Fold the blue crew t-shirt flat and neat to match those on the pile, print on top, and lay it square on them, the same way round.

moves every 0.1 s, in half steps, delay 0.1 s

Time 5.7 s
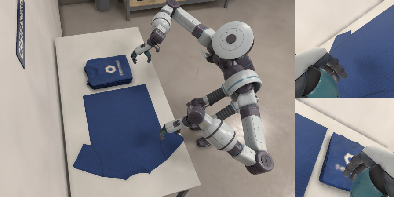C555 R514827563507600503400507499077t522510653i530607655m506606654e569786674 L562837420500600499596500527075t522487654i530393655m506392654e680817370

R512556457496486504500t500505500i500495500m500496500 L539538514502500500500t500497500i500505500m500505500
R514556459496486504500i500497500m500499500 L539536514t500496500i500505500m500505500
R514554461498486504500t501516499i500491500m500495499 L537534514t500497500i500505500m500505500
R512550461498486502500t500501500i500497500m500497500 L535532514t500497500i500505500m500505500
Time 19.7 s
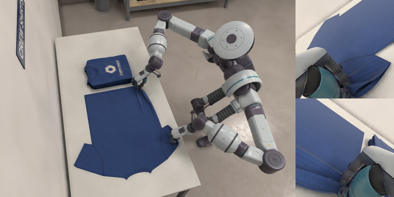C555 R511872541498600499404498472000t525554650i531573655m507570654e558806663 L575872429500600500596500528000t522444650i533429655m506433653e696815371

R492486498m500490495 L476452493
R492488498502500496500 L472460493502500496500e464514498
R492488496502500494500 L470462491502500494500e462512496
R492490496502500492500 L468464491502500494500e456520498
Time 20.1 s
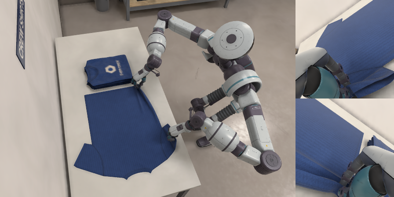C555 R510869540500600500404501472000t525554650i531573655m506569653e557804662 L570861428502600501596498528000t522444650i533430655m506433653e691817370

R490492496502500492500 L466464490502500494500e452520500
R490490496504500490500 L463464488502500494500
R488488499504500490500 L463464488500500494500
R488490499504500490500 L462466490502500492500
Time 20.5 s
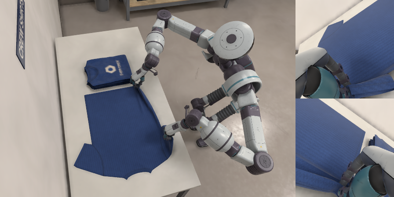C555 R508867540507600502404507472000t525554650i531573655m506568653e555802660 L563853426506600502596494528000t522444650i533430655m506433653e681820370

R488490497503500488500 L457466488502500492500
R488490495503500488500 L457468488502500492500
R486490495503500488500e489484482 L457468486502500492500
R486490497505500488500 L455468486502500490500
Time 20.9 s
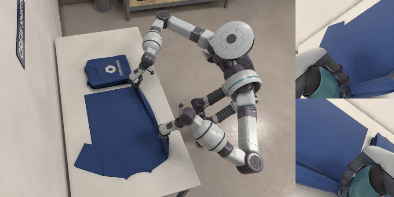C555 R506865539515599504405516472000t525554651i531573655m506568653e553801657 L555846423512599504595488528000t522444650i533430655m506433653e668824372

R486490497505500486500 L453470486502500490500
R486492497503500486500t501526487 L451474486502500490500
R486494497503500486500 L451478486502500490500
R486494495503500486500 L451482486502500490500
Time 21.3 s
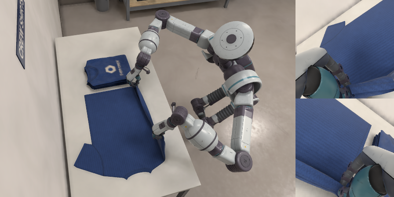C555 R504863539525597507407526473000t525554651i531573655m506568653e551798653 L545840420519598506594480528000t522444650i533430655m506433653e654825375

R486494495505500486500 L451486486502500492500e445492514
R484496497505500486500 L451496484502500492500
R486500495505500486500 L453502484502500490500
R486502495503500486500 L451512486504500490500
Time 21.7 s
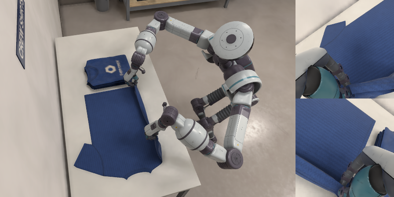C555 R501862538535593510411537474000t525554651i531573655m506568652e548797648 L536837418526596508592473527000t522444650i533430655m506433653e641824378

R486504497503500486500 L451518486502500492500
R486504497505500486500 L453522486502500492500
R486504497505500488500 L453524486502500492500
R488506495503498488500 L453526486502500492500
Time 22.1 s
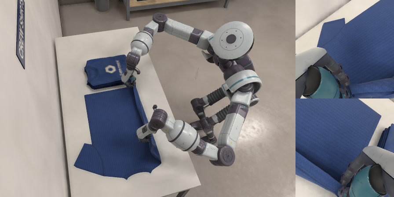C555 R498862537545588513415547475000t525554651i531573655m506568652e545798642 L526840415533594510590465527000t522444650i533430655m506433653e631825383

R488506497503500488500 L455528488502500492500
R488508497503500488500 L457528488502500492500
R488506497503500488500 L459530488502500492500
R488508497503500488500e491498474 L459530488502500494500
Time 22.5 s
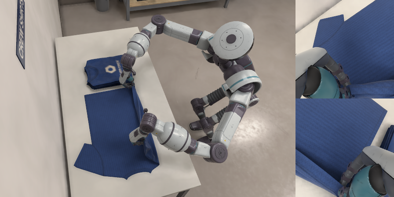C555 R496863536552584515420555476000t525554651i531573655m506567652e543799637 L517846412540591512587459526000t522444650i533430655m506433653e622826388

R488506497504500490500 L461532488502500494500
R490506496504500492500 L463532488
R490508498504500492500 L466534492500500496500
R492508496502500494500 L468534491500500496500
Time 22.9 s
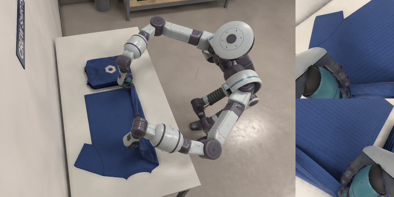C555 R494865536559579517424562478000t525554651i531573655m506567652e541799632 L509853410544589513585454525000t522444650i533430655m506433653e614826393

R490508496502500494500 L468534491500500496500
R492508498502500494500 L472534491500500496500e479500517
R494508498502500496500 L474536493e481500515
R494512498502500498500 L478548493500500500500
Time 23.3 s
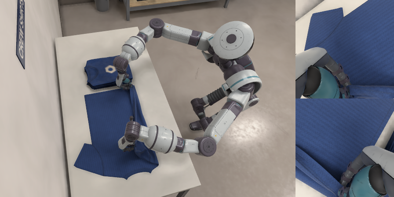C555 R492866536563575518428566479000t525554651i531573655m506567652e540800628 L502860408548587514583450525000t522444650i533430655m506433653e608827398

R494512498 L480552495
L488538497500500500500
L496514498
hold
